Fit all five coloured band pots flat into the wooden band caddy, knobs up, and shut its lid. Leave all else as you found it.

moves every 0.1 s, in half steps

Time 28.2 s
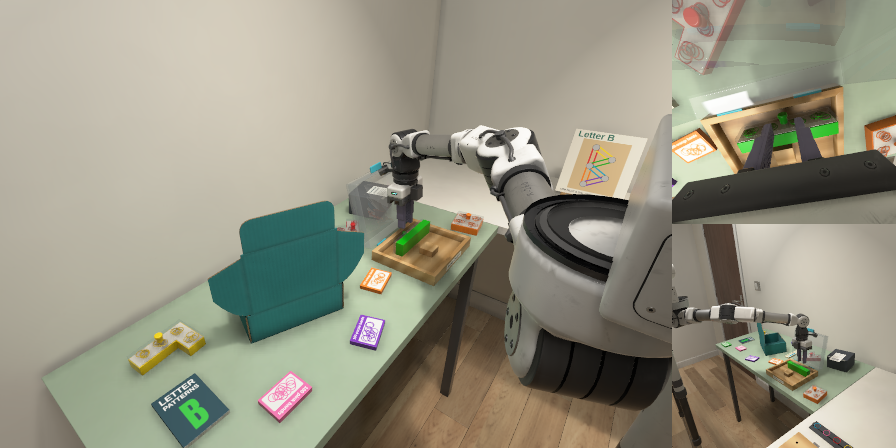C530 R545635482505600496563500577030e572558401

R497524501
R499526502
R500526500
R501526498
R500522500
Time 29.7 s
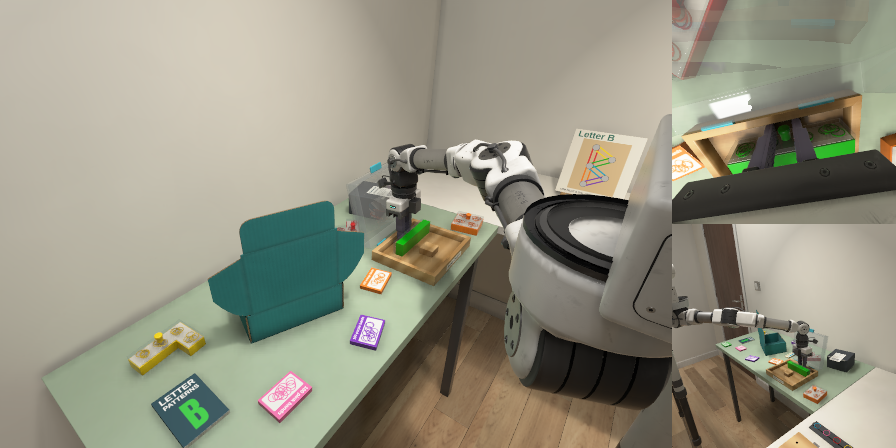C530 R544644482505600496563500577023e571563402

hold
R500500500500500500496
hold
R500500500500500500496
hold
R500498500
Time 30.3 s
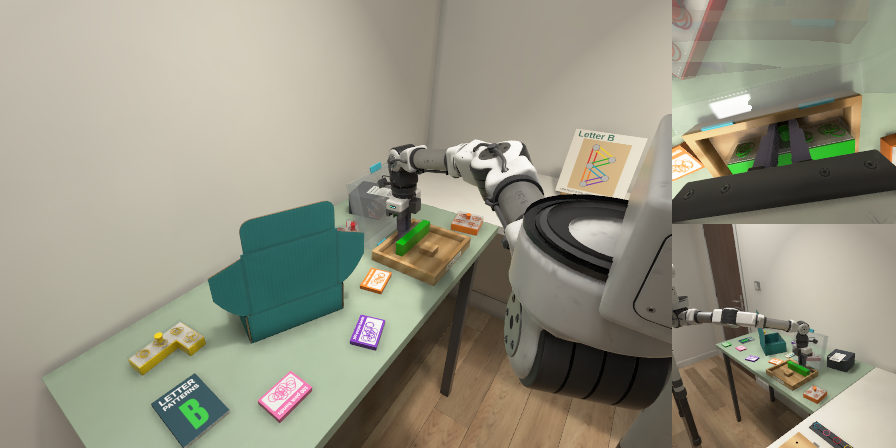C530 R544644482505600496563500577015e571563402

R500494500503500503500
R500488500506500507500
R500486500511500516500
R498484499518500523500
R501484498523500527500
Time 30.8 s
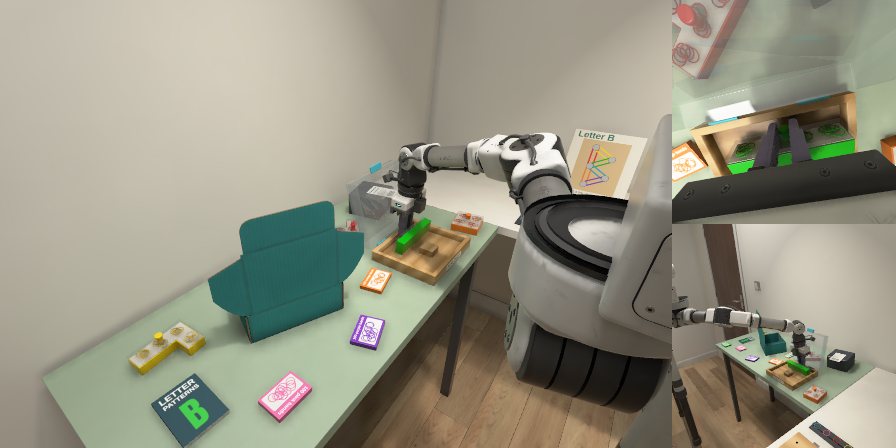C530 R544641482492599507564500577015e581559399

R499486497523498527500
R498488499522498529500
R498488499524500530500
R499488497524500530500
R499488497524500530500
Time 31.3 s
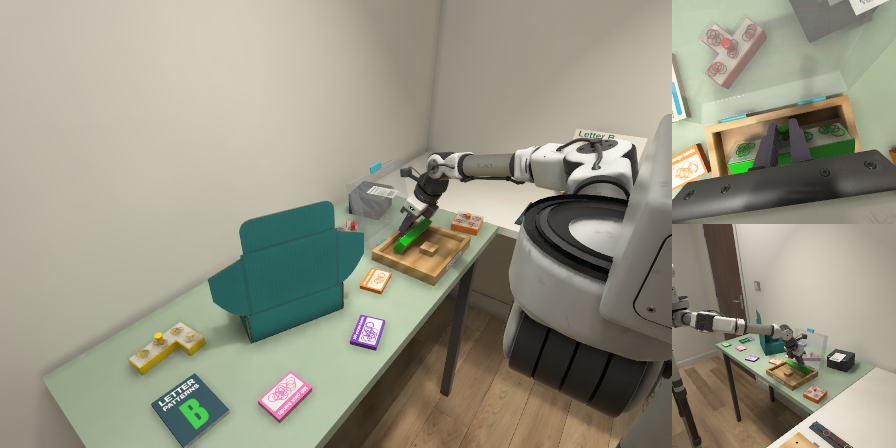C530 R544637482466590528563500577015e602559389

R499492497524500530500
R499496497524500530500
R499494497525498528500
R501496498523498527500
R501498498519500526500
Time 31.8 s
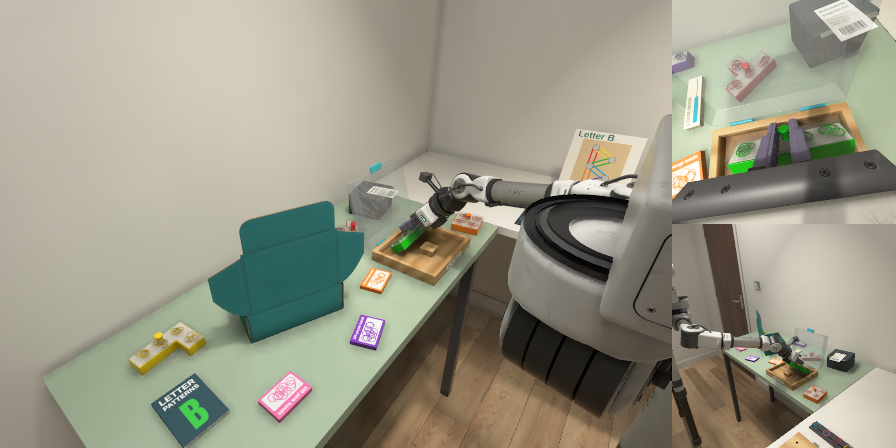C530 R544636481444570545563500578015e617571378

R499500497516500522500
R498502499513500515500
R500504500509500508500
R503504499505500504500
R506502496
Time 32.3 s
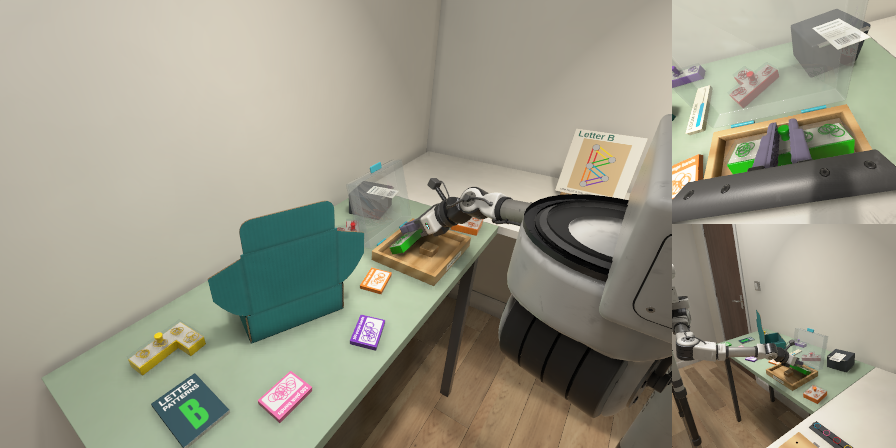C530 R544637481437559551563500578015e620582371

R507502494
R508500492500500500500
R511502490
R511502490
R511504490
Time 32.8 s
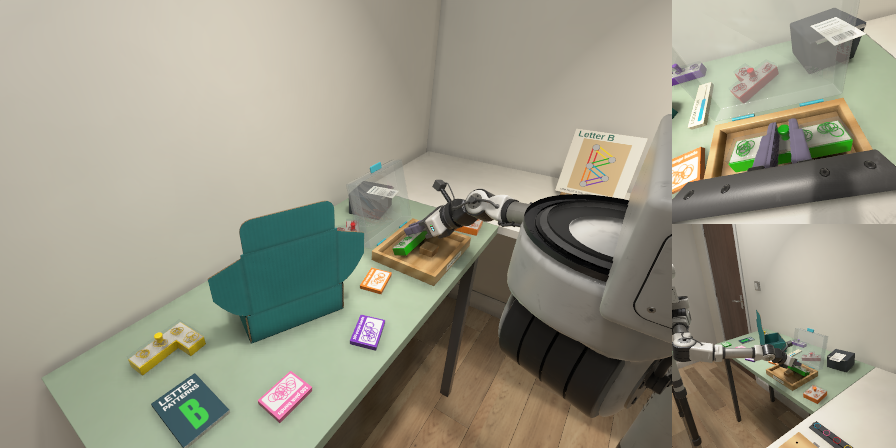C530 R547637479437559551563500577015e622582369

R510506491
R510506491
R508508492
R504508495
hold
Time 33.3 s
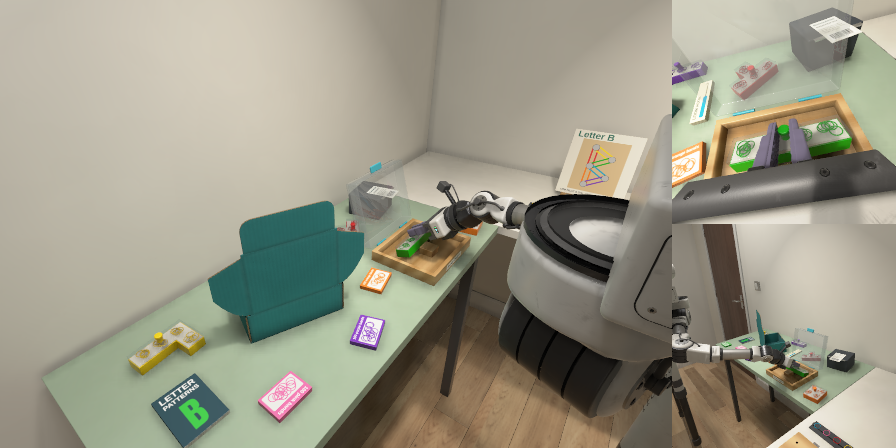C530 R549637477437558552563500577015e624583367

R501508498
hold
hold
R503508499498500499508
R503508497
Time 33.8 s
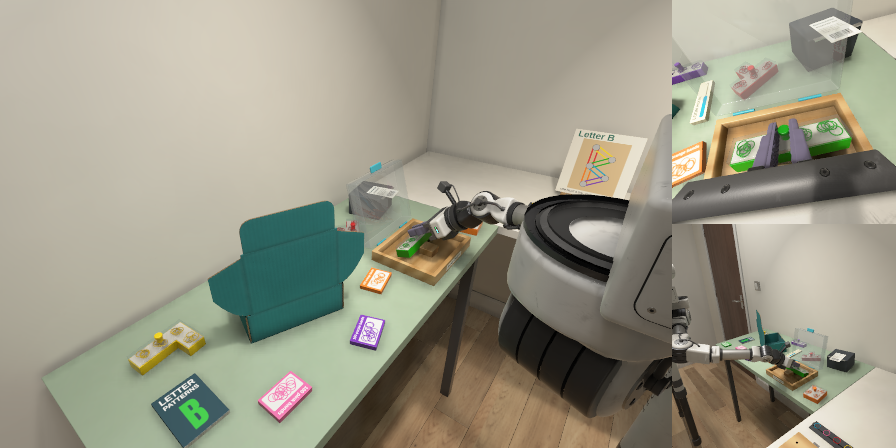C530 R549637477437558552563500577015e624583366

R507508494
R508508492
R508508492
R508508492497500497508
R507508494
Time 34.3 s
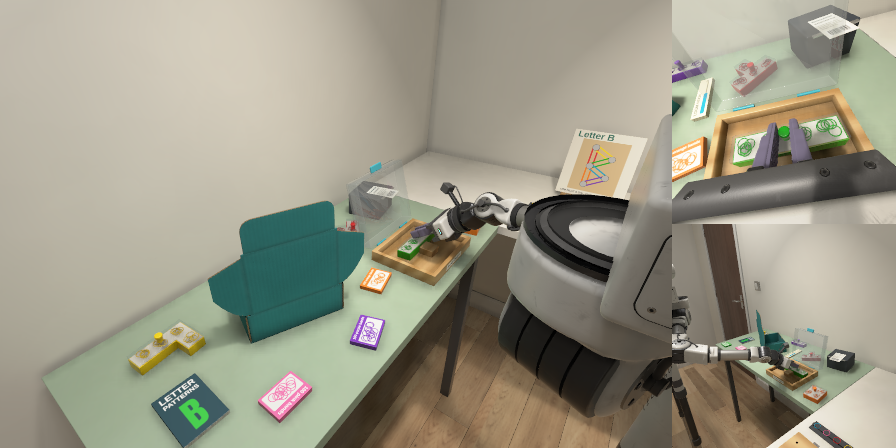C530 R551637476437558552564500577016e625583365

R503506497498498499513
R501504498
hold
R500504500
R500504500499500497500
R500502500496500494500
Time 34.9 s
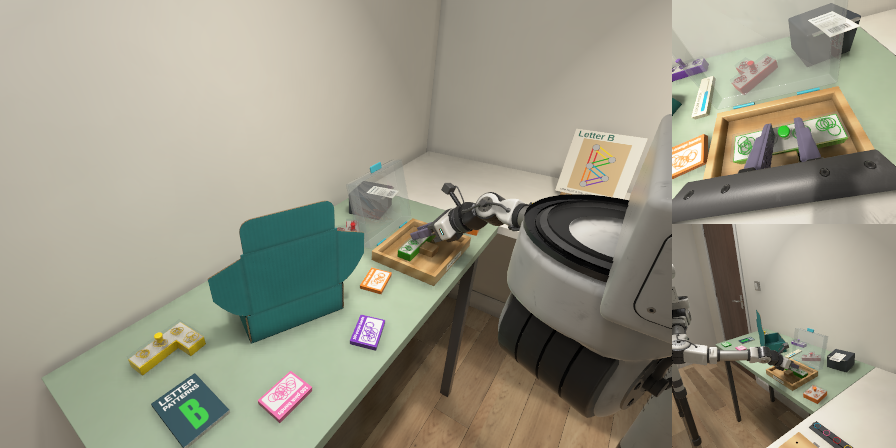C530 R552637475437559551563500578029e626583364

R498500499491500490500
R500496500484500482500
R503494499480500476500
R503496499478500471500
R503498499476500470500
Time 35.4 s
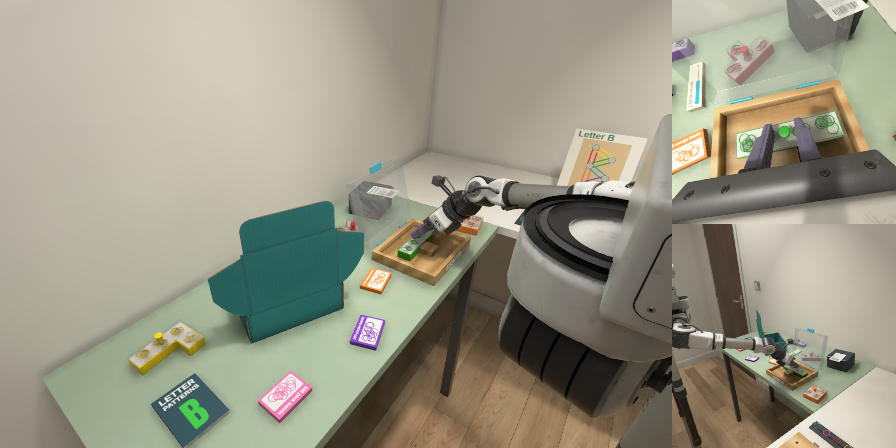C530 R552637475449576541563500578029e621566373

R500500500475500472500
R501502498475502472500
R501500498476502470500
R503500499478500471500
R503500499478500471500
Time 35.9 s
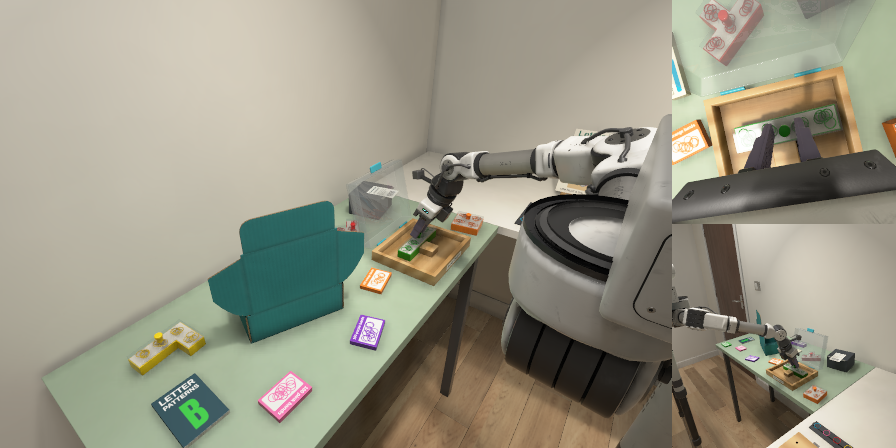C530 R552637474473594522563500577029e607552385

R503500497475500472500
R502502496477500473500
R501502498479500473500
R500498500483500479500
R501496498487500485500
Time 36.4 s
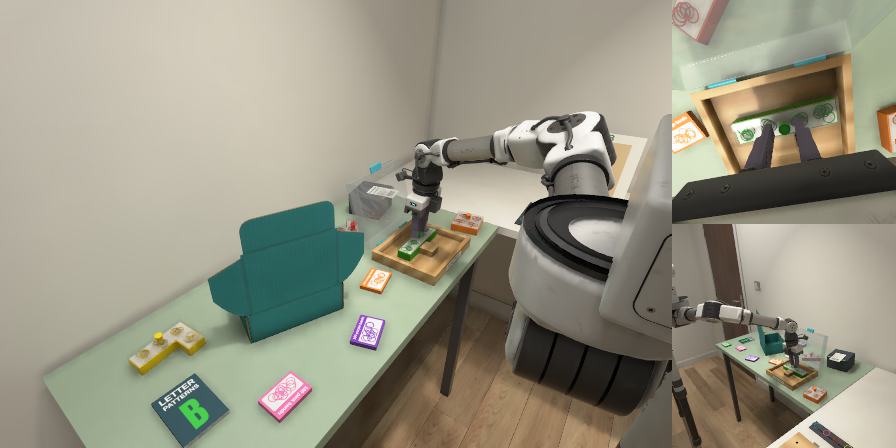C530 R552636474496600503563500577029e591550394

R503500499
R500502500499500497500
hold
hold
R500502500
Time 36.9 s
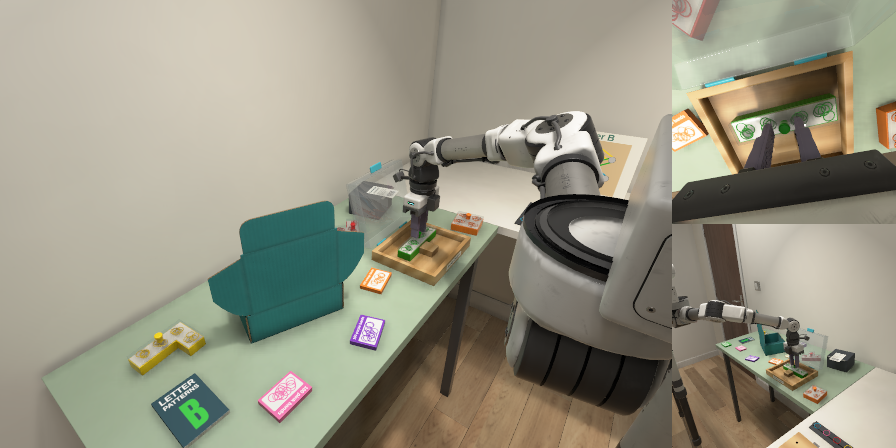C530 R552637474500600500563500577029e589550395

hold
hold
hold
R500504500
R503510499
R503512499
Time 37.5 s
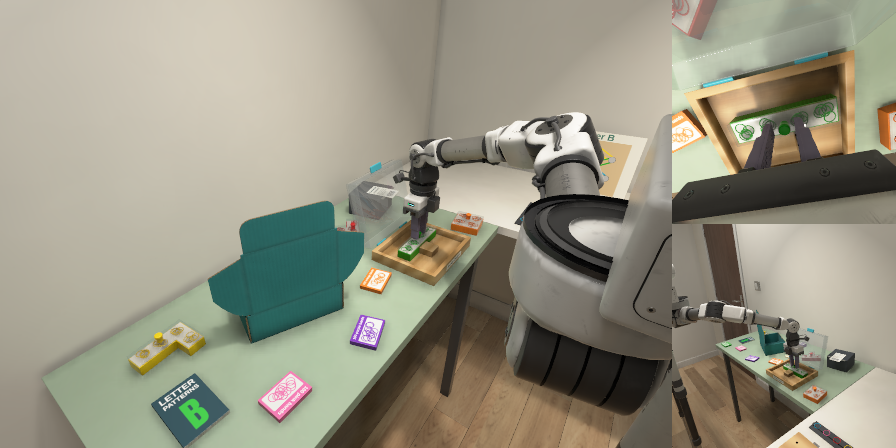C530 R553638473500600500563500577029e589551395

R500508500
hold
R500502500
R500500500500500500471
R500500500
hold
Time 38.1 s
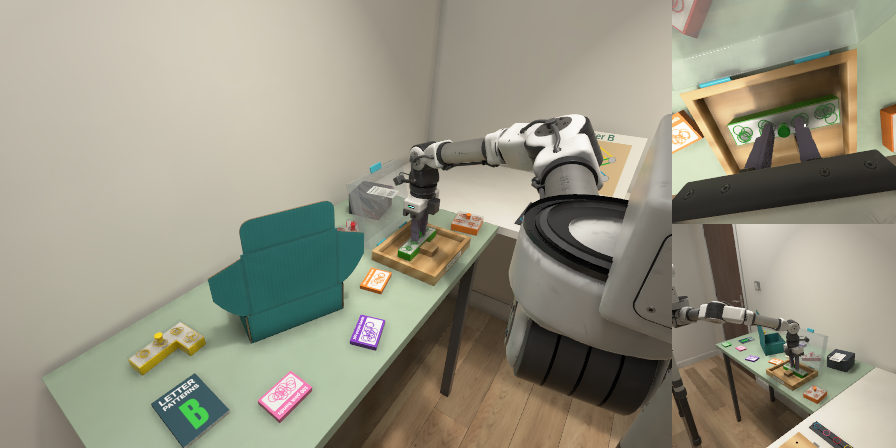C530 R553639473500600500563500577022e589551395

hold
hold
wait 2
R501498503
R503496503
R506496507500502500500
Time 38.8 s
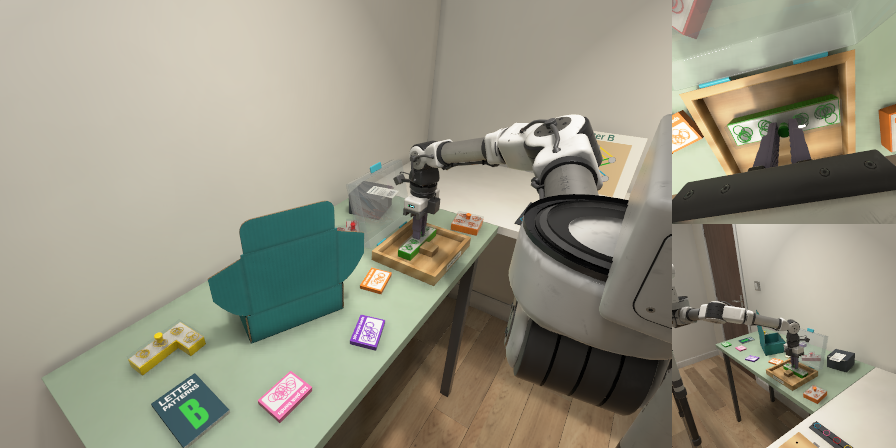C530 R553639474500600500563500577015e589551395

R509498510
R507502509500502500500
R504504506
R503504503
R502504501
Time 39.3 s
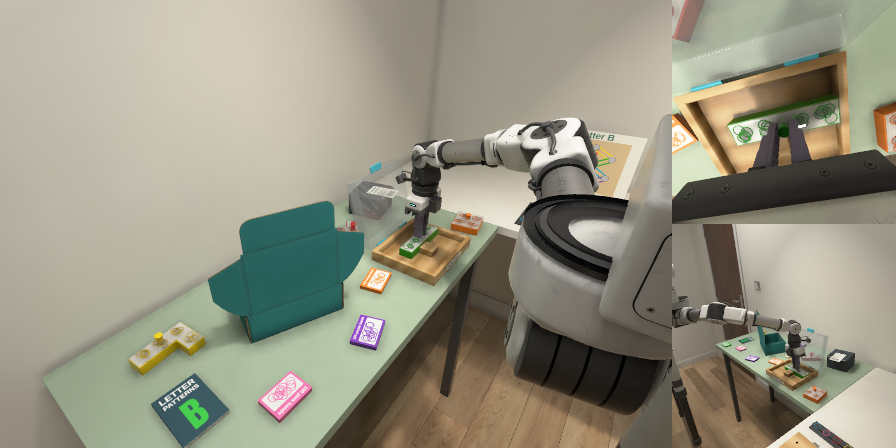C530 R554639476500600500564500576015e588553396

hold
hold
R500504500500500500510
R500504500500500500504
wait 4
R500494500
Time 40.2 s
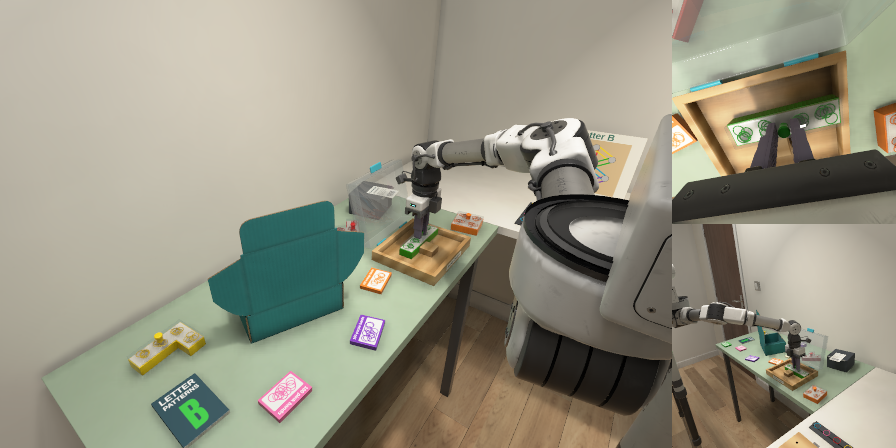C530 R554639476500600500564500577019e588553396

R500480500
R493460495501498498515
R482446486499492497500e506470492
R461448470498484499500
R436462451496478498500
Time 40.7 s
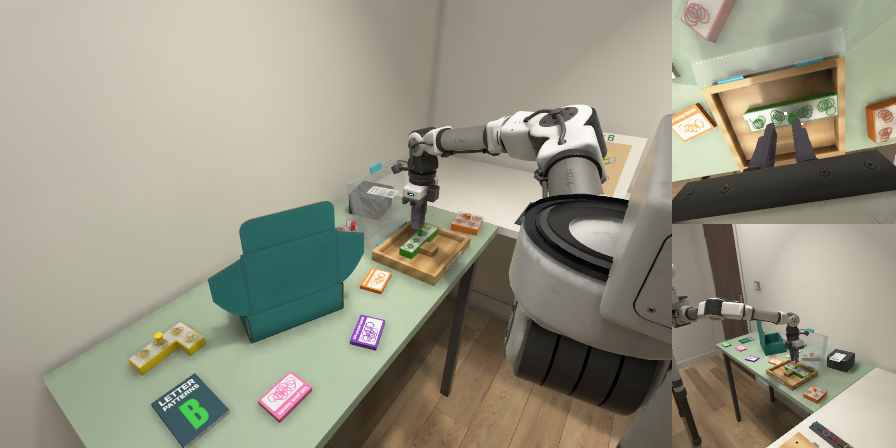C530 R550629472501600500559500580030e589546394

R418474438497474497500
R410482437497472497500
R409488439497474497500
R408492440497474497500
R405492442497472497500
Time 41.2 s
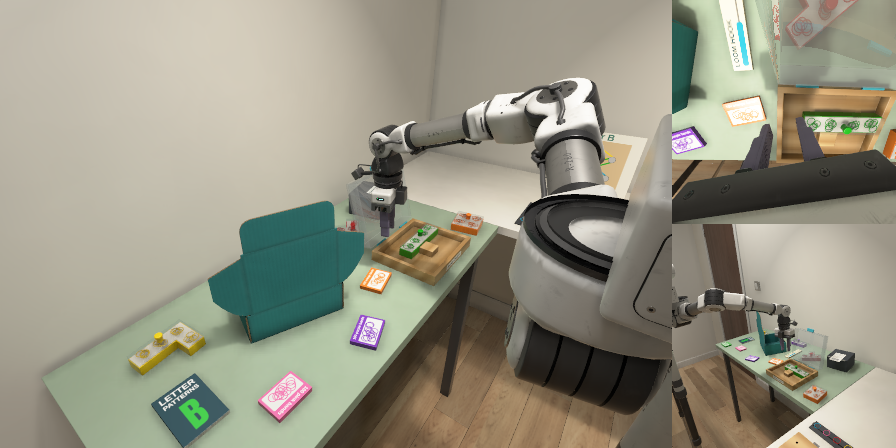C530 R527624455505600499538500593034e584537394

R404494445497472497500
R402496449499472497500
R401496451499472497500
R400496454500474496500
R398498458500474496500
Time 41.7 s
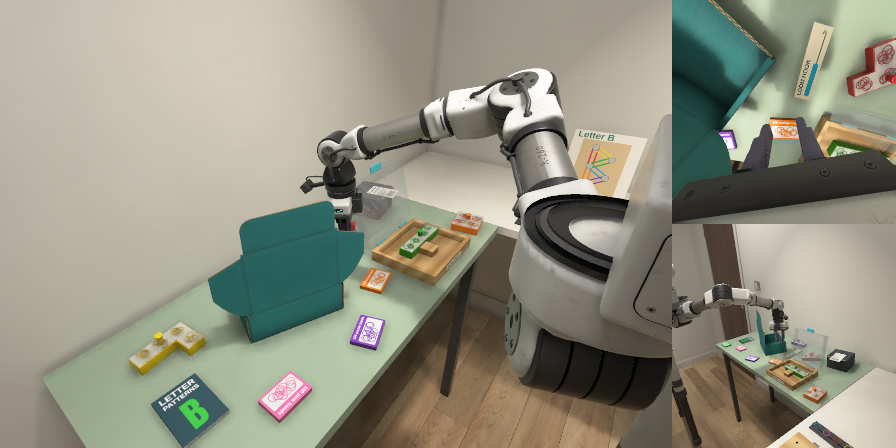C530 R500623441509600499512500599034e569535397

R398500460499472497500
R397500462499472497500
R396500464500474496500
R396500464500474496500
R398500464502472496500
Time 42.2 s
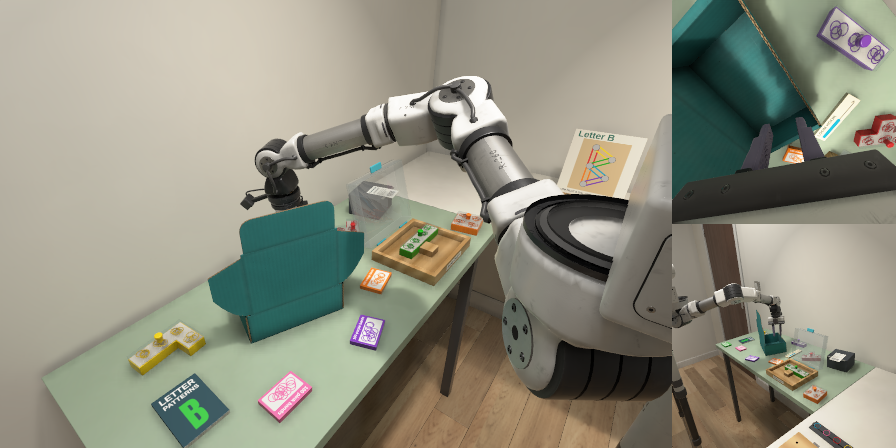C530 R472623430513599501486500599034e546538399

R399502462502472496500
R398502460502472496500
R398502458502474496500
R401502453502474496500
R403502447502472496500
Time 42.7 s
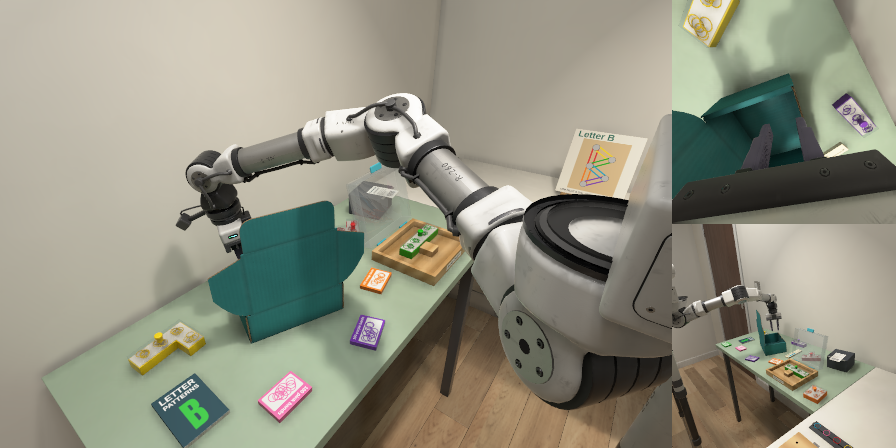C530 R445623418515599506461500592034e521543395

R408504440502472496500
R412506436503472497500
R417506429503474499500
R424508423503474499500
R432514420501478498500
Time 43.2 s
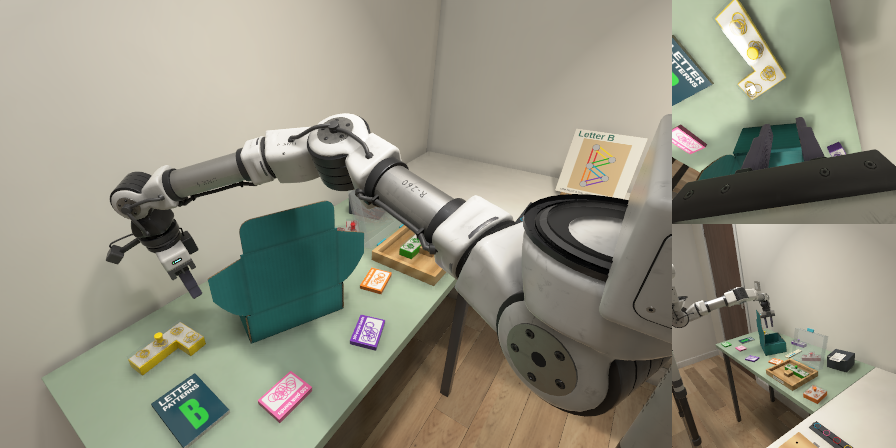C530 R422625399516598512439500579034e501547385

R441520420501486498500
R456526435
R475526461502498501500
R490520483
hold
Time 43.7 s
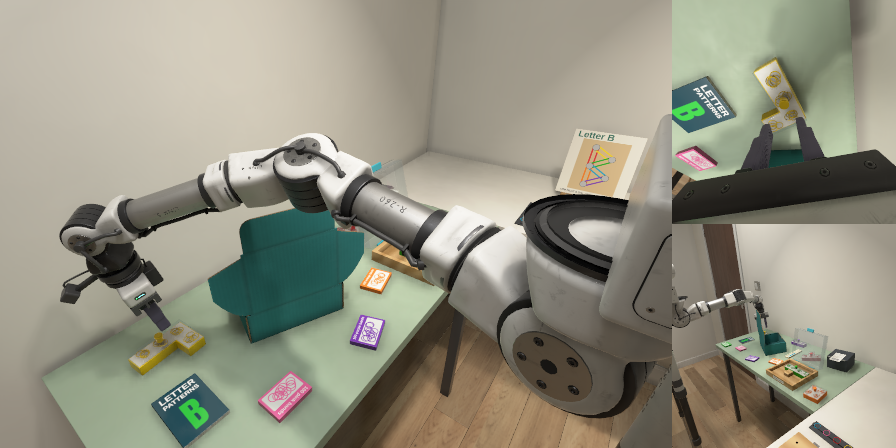C530 R412631385516598514434500575034e491552377

R501504498
R500502500
hold
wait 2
R496508500
R491520500
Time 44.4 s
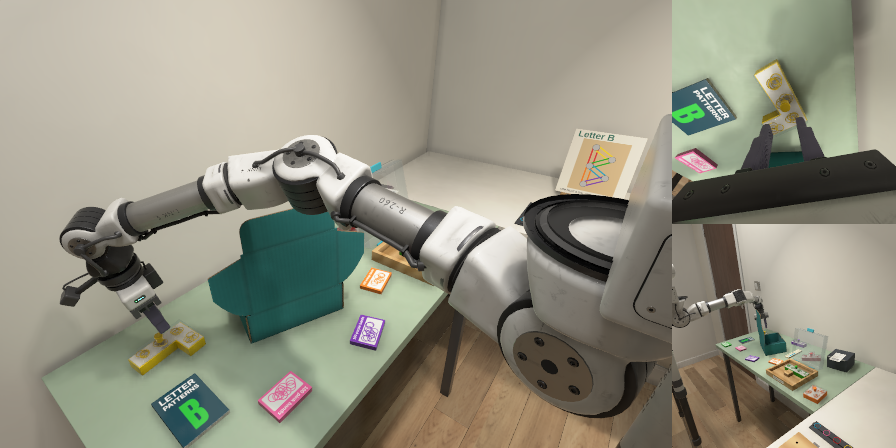C530 R411632385516598514434500575034e490552377

R487536499
R486544498
R490540498
R497526501
R500512500
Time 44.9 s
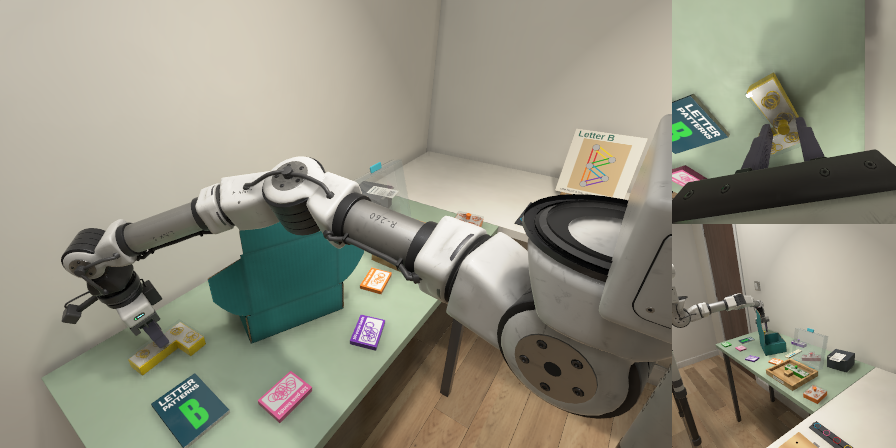C530 R409641384516598514434500575034e487559374

hold
R500500500498500499500
R500500500498500499466
hold
hold
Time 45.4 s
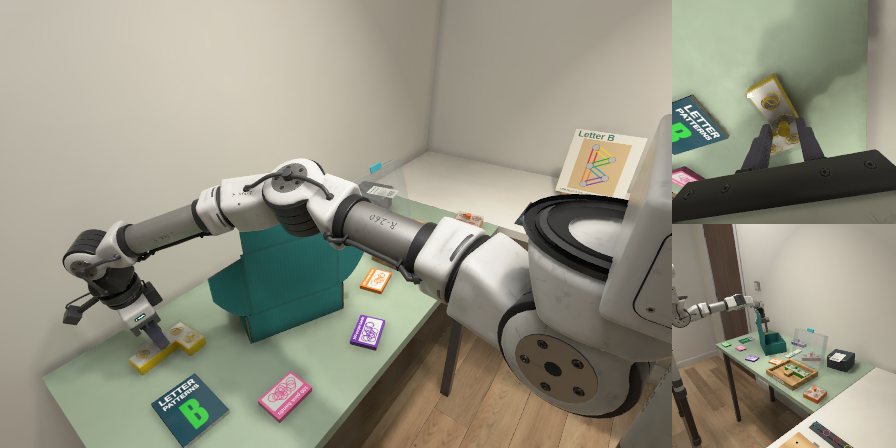C530 R409642384516598513434501575034e487560374

hold
hold
hold
hold
hold
R500494500
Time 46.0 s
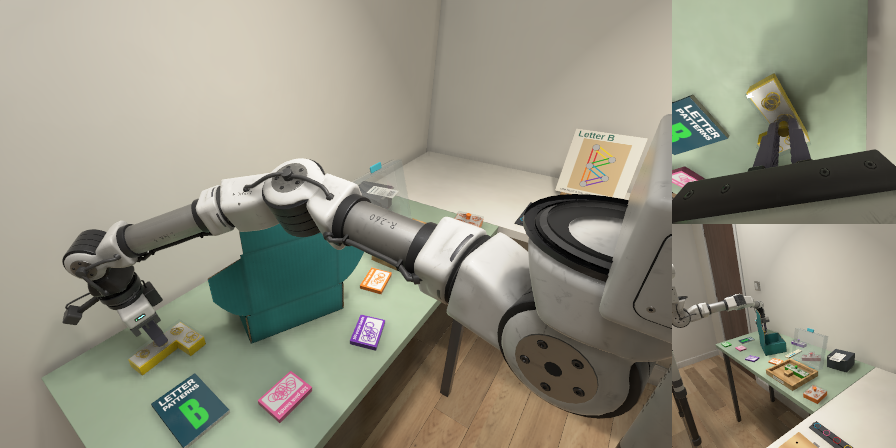C530 R409642384516598513434501575015e487560374

R500482500
R500464500
R500444500
R500442500
R500456500
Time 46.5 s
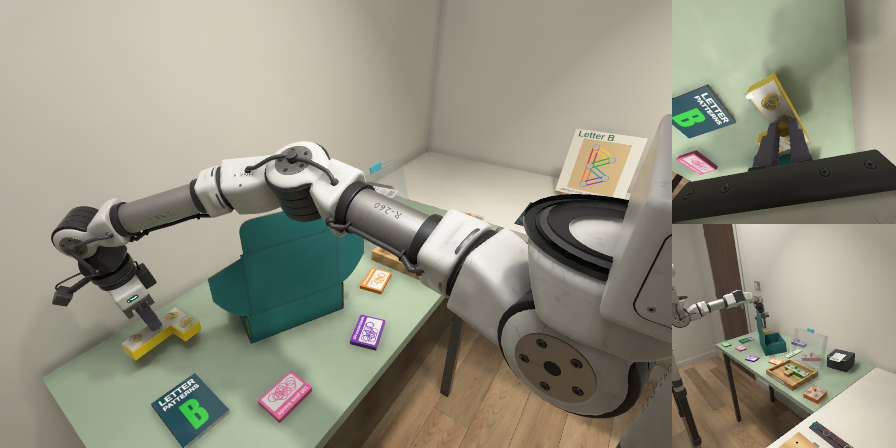C530 R409630384516598513434500575015e488554375

R500476500
hold
R500498500
hold
hold
R504486506
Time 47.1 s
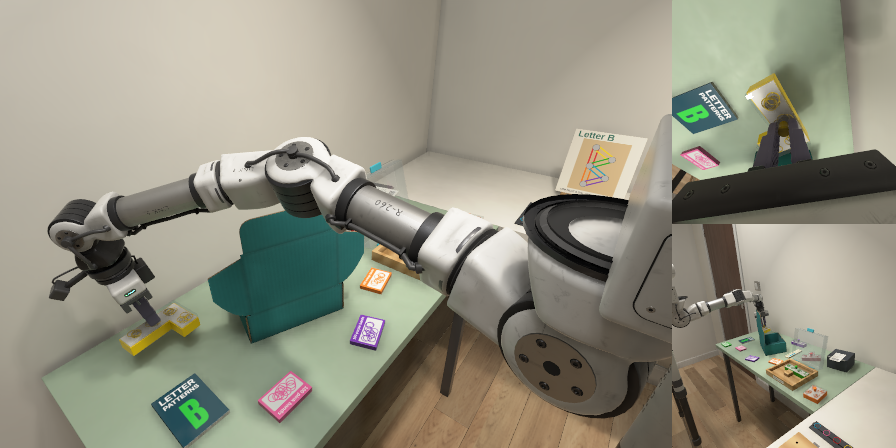C530 R409628384516598513434501575015e488552375

R511472514
R530460531
R549452548
R564452563
R571458568
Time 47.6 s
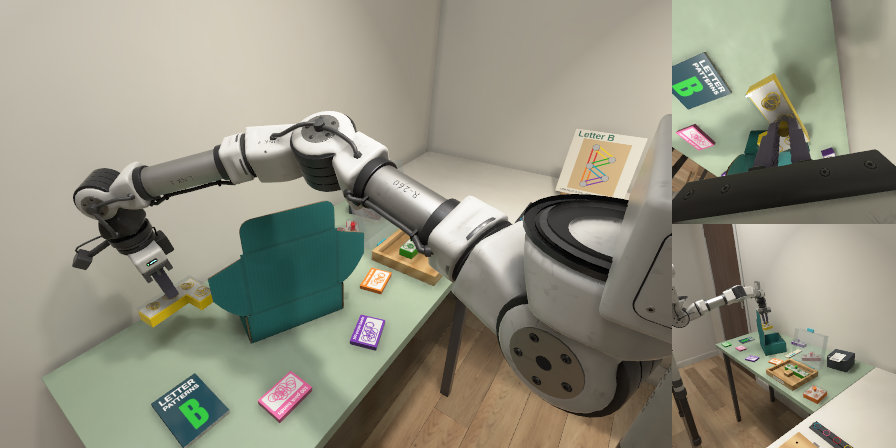C530 R419618395516598514434500575015e499544382

R575464568
R577466568500498500500
R579468569501486498500
R580468567501472498500
R581470564500466500500e590488533
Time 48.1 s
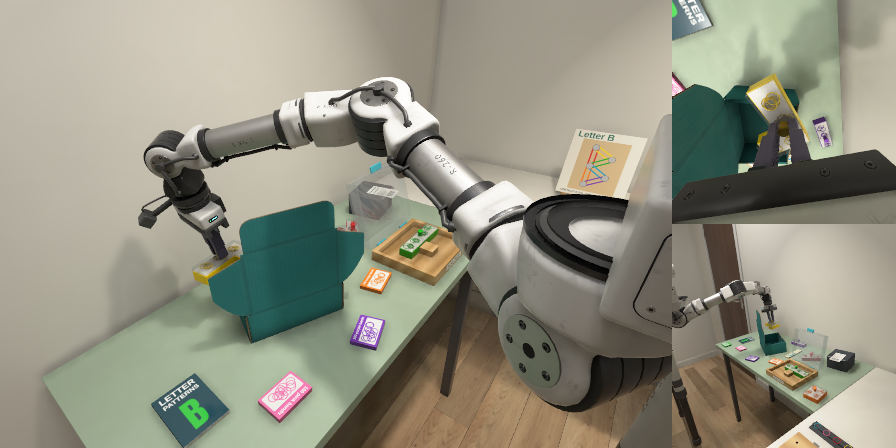C530 R439608413514598516426500567015e520535392

R582470562500468500500e597504533
R586470559499468497500e594502525
R588468553499466497500e596504520
R590468550500466500500e598502514
R593470547500468500500e599492504
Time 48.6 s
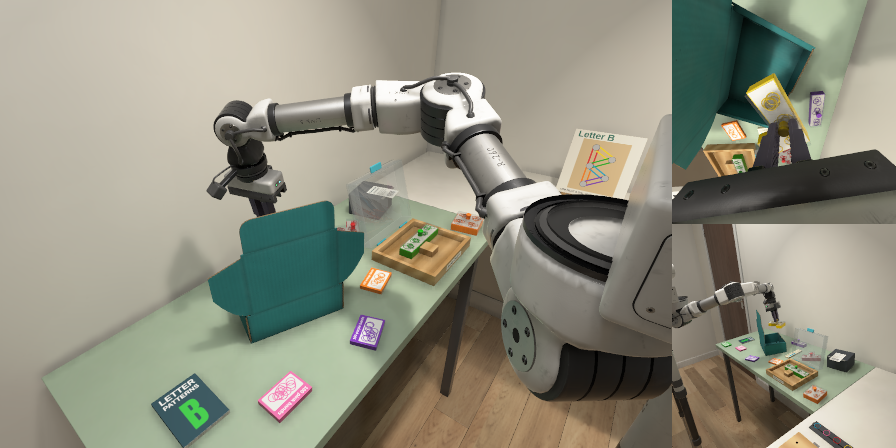C530 R463600429508598519409500540015e547535398

R595472543501468498500e596488496
R595474537501466498500e597506497
R596476535500466500500e603522494
R601482533500468500500e600518487
R602490531501468498500
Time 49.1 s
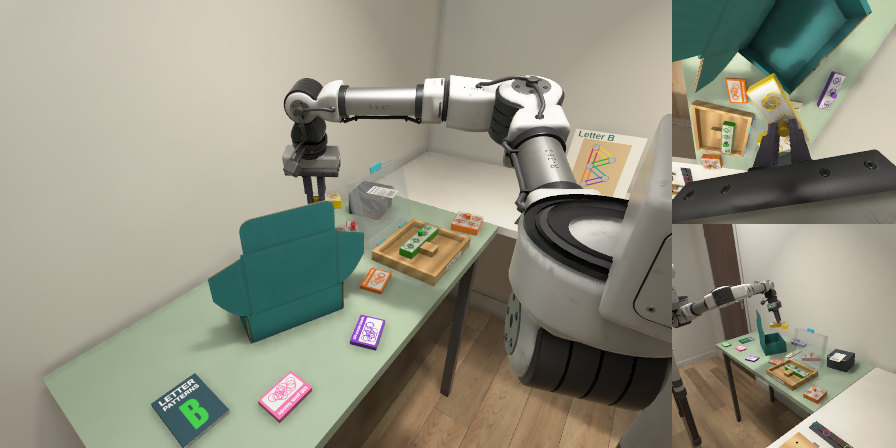C530 R489593440502598521401500510015e574537397

R603496529499466497500
R602504531498466499500
R600516530500466500500
R596528531500466500500
R593538532500468500500
